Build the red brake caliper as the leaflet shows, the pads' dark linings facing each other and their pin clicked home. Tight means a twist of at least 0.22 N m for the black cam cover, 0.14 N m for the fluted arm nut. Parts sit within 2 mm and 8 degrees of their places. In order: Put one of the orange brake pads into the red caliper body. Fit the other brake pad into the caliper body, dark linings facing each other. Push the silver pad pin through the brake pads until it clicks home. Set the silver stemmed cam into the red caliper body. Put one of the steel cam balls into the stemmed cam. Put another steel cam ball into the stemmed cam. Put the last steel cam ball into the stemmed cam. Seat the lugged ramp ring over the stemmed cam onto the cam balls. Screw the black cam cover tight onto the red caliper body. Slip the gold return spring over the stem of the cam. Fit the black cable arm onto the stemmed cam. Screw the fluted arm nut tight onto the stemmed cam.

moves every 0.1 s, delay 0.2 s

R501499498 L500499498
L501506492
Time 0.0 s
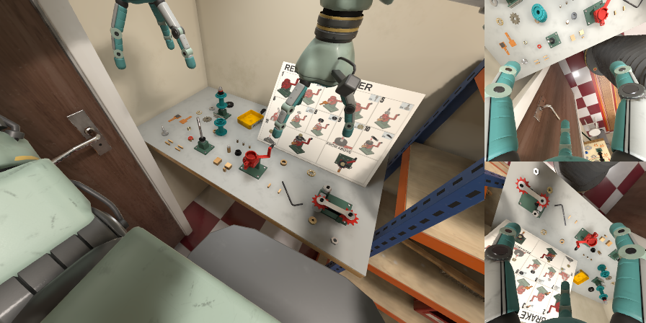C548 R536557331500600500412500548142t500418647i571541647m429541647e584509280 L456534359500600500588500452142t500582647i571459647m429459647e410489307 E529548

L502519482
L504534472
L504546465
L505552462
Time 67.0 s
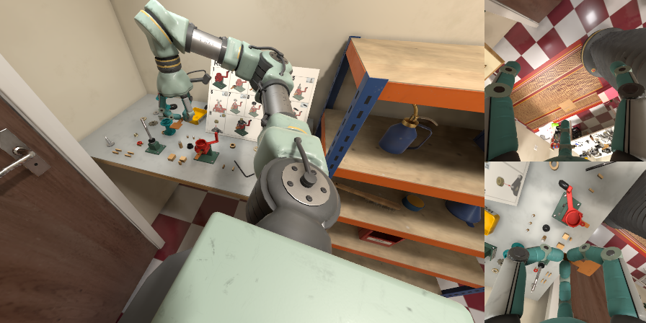C546 R454581371500600500487500401009t500488632i510506633m488507632e519545369 L396565172500600500537500593142t500582647i571459647m429459647e433509109 E432546

R502514478500436500500
R502513479500436500500
R502513480500436500500
R502513480500436500500t500501499m506498496
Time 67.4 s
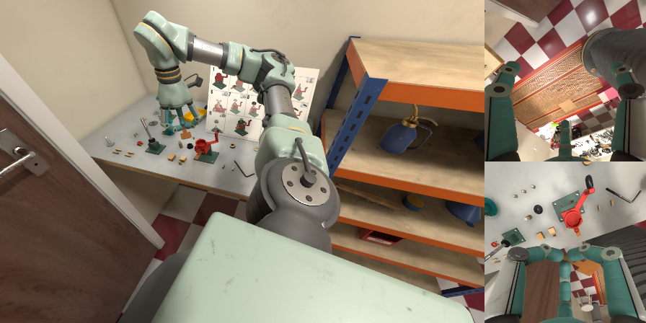C546 R455585365500600500552500415009t500488632i510506633m488507632e521546369 L396565172500600500537500593142t500582647i571459647m429459647e433509109 E432546

R502513481500436500500
R502513481500436500500
R502513481500436500500t500501500
R502513481500436500500
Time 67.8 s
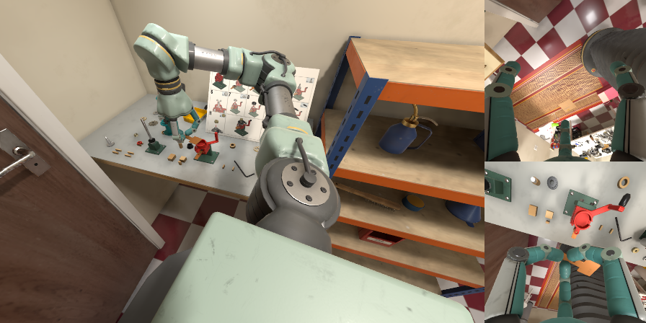C546 R456589359500600500595500468009t500488632i510506633m488507632e521546369 L396565172500600500537500593142t500582647i571459647m429459647e433509109 E432546

R502513481500436500500
R502514481500436500500
R502514480500436500500
R502516479500436500500
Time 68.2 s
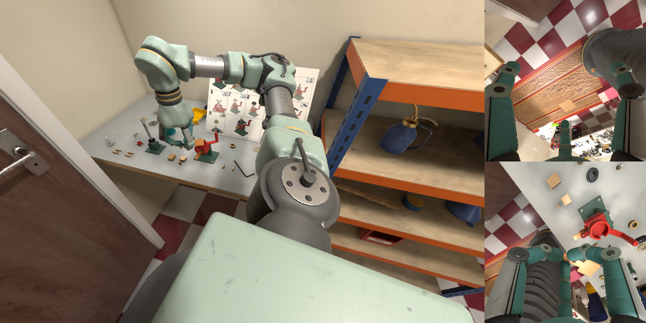C546 R456594354500600500593500536009t500488632i510506633m488507632e522547369 L396565172500600500537500593142t500582647i571459647m429459647e433509109 E432546

R502518479500437500500
R502523481500445500500e504503499
R502527484500456500500
R501529489500472500500
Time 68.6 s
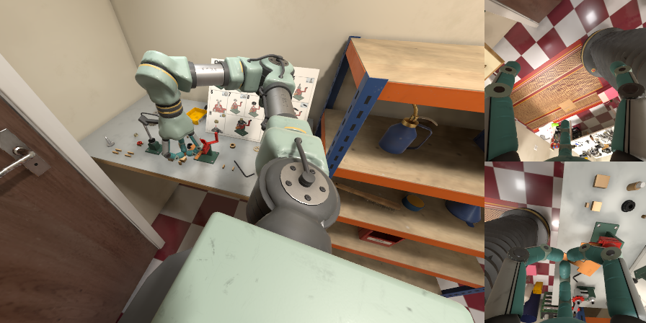C546 R457599348500600500551500586009t500488632i510506633m488507632e521548369 L396565172500600500537500593142t500582647i571459647m429459647e433509109 E432546

R501529493
R501521497
R501512498
hold
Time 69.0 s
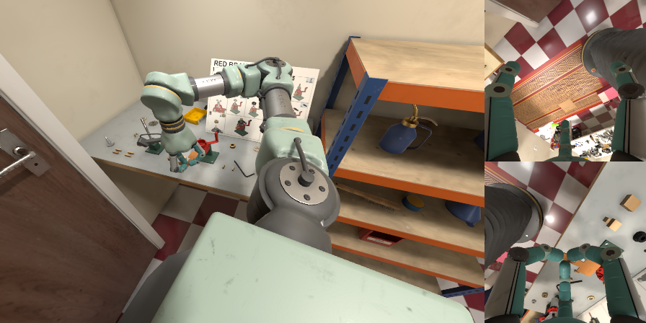C546 R457608346500600500528500596009t500488632i510506633m488507632e521549369 L396565172500600500537500593142t500582647i571459647m429459647e433509109 E432546

R500501498
hold
Ri495500497
hold
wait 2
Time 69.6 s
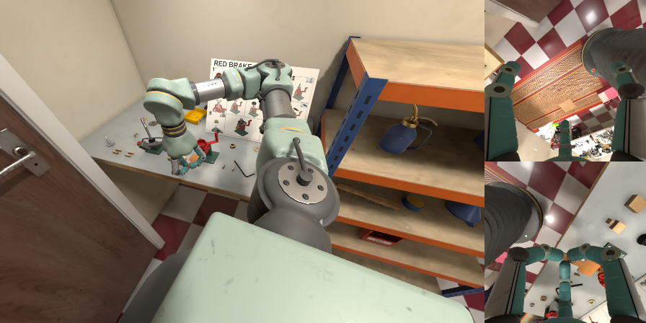C546 R457609346500600500528500596009t500488632i510506633m488507632e521550369 L396565172500600500537500593142t500582647i571459647m429459647e433509109 E432546

hold
hold
R500501498
hold
Rm506499496
hold
R500500498
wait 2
R497501501502507499500
R494502504503514499500
R495502507504515499500
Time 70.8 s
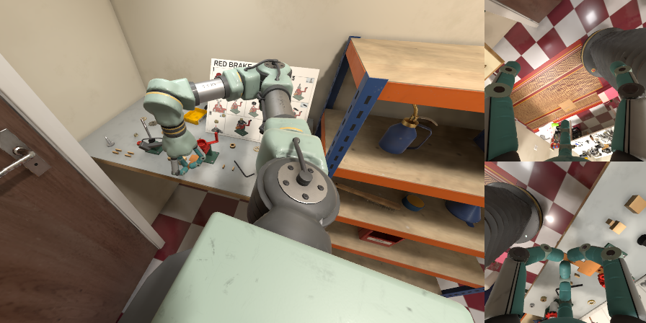C546 R457609346500600500528500596009t500489632i510506633m488507632e521550369 L396565172500600500537500593142t500582647i571459647m429459647e433509109 E432546

R497501508503512499500
R501499509
R502498508
R503497507
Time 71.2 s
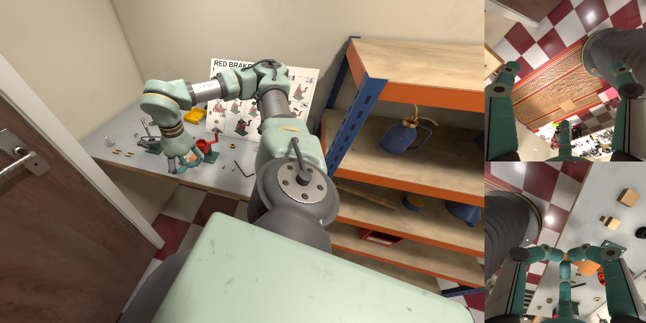C546 R455610348501600504542496591009t500489632i510506633m488507632e519550369 L396565172500600500537500593142t500582647i571459647m429459647e433509109 E432546

R503497506
R502498505
R502499504
R501500503
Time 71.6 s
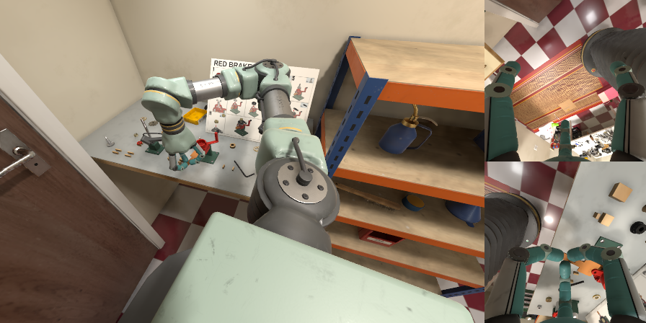C546 R456609351501600504543496590009t500489632i510506633m488507632e520550369 L396565172500600500537500593142t500582647i571459647m429459647e433509109 E432546

R500500502
R499500501
R498500500
R500500499500497500500
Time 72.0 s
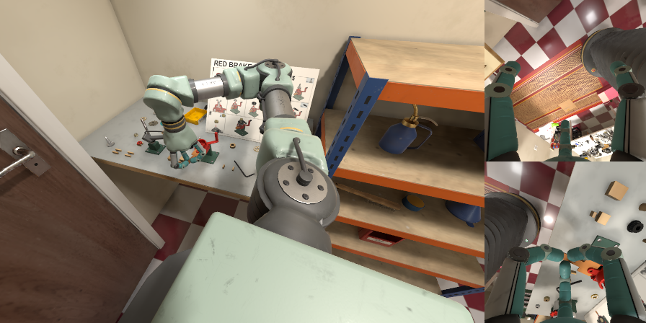C546 R456609352501600504543496590009t500489632i510506633m488507632e521550369 L396565172500600500537500593142t500582647i571459647m429459647e433509109 E432546

R502500498500493500500
R505499497500489500500
R507499497500488500500
R507499497498489501500
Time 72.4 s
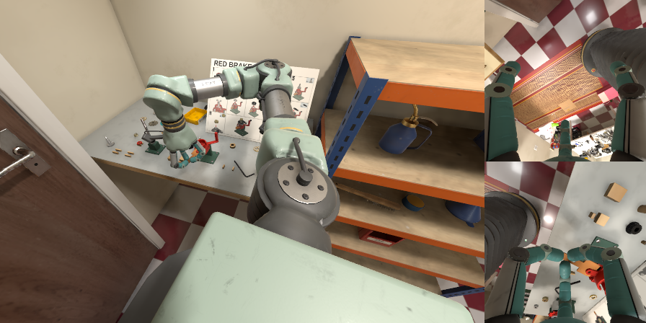C546 R456609353501600504539496592009t500489632i510506633m488507632e521550369 L396565172500600500537500593142t500582647i571459647m429459647e433509109 E432546

R506499498497491501500
R504499498495494502500i494499497
R502498499493497502500
R502499500494499502500
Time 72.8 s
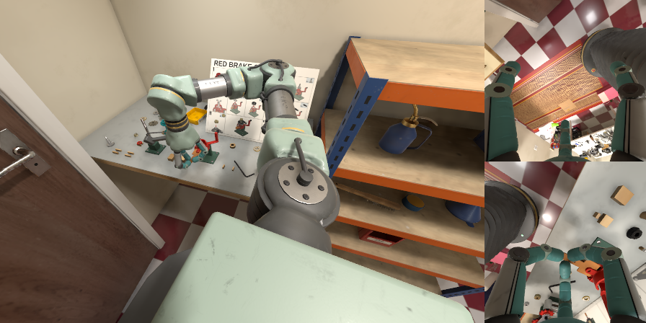C546 R458609352500600502528498596009t500489632i510506633m488507632e524550369 L396565172500600500537500593142t500582647i571459647m429459647e433509109 E432546

hold
R502500501
R502500502
hold
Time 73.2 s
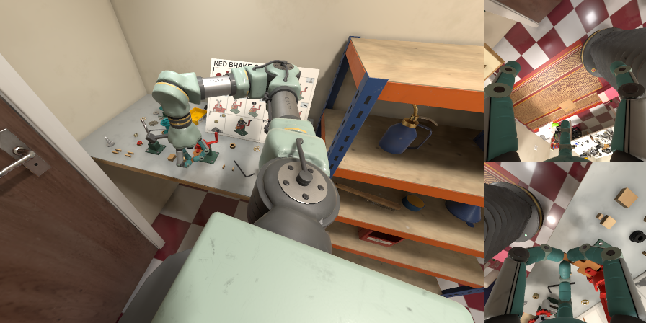C546 R458609353498600496527504596009t500489632i510506633m488507632e527551369 L396565172500600500537500593142t500582647i571459647m429459647e433509109 E432546

hold
hold
hold
R501500502502500499500
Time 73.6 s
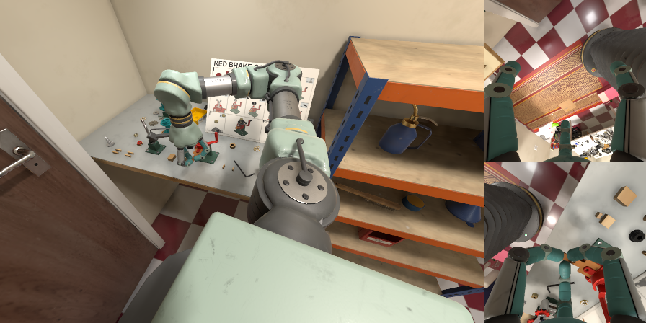C546 R459609354498600496527505596009t500489632i510506633m488507632e527551369 L396565172500600500537500593142t500582647i571459647m429459647e433509109 E432546

R503500506504500499500
R504501509
R504501510503500499500
R504500511
R504500510
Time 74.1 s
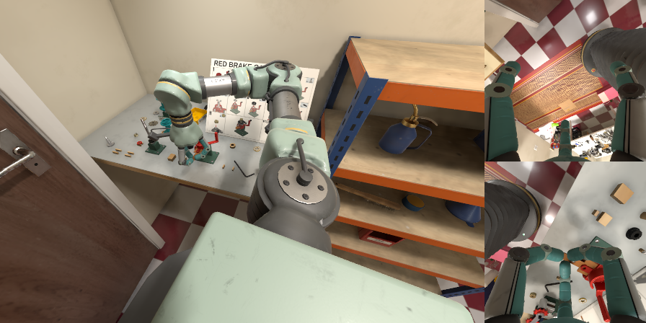C546 R459609355499600498527502596009t500489632i510506633m488507632e527551369 L396565172500600500537500593142t500582647i571459647m429459647e433509109 E432546

hold
hold
R500500500
R500500499
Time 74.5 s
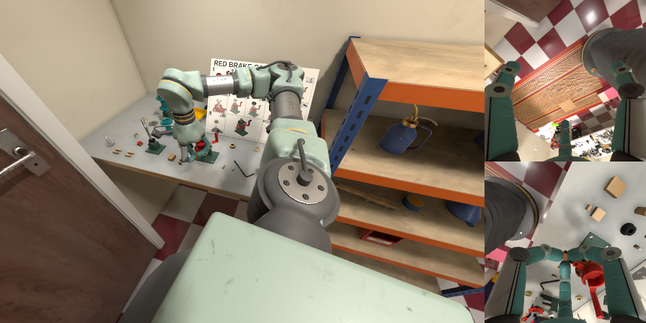C546 R461609359500600500527500596009t500489632i510506633m488507632e529551368 L396565172500600500537500593142t500582647i571459647m429459647e433509109 E432546

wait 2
Ri497499498m503500498
Ri499500500m501500500
Rt500498500i501501500m499501500
Rt500497500i503502500m497502500
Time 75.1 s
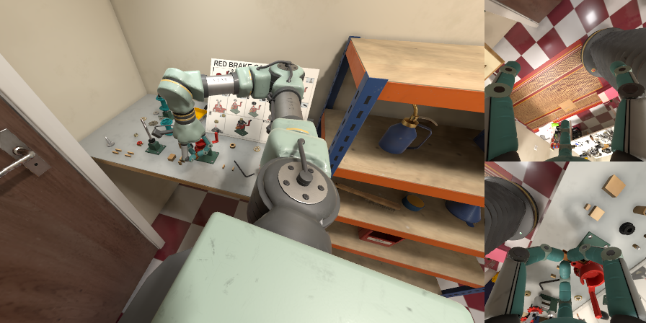C546 R460609359500600500527500596009t500489632i510506632m487507632e529551368 L396565172500600500537500593142t500582647i571459647m429459647e433509109 E432546

Rt500496500i504502500m497502500
Rt500496500
Ri502501500m500500501
Rm501500500
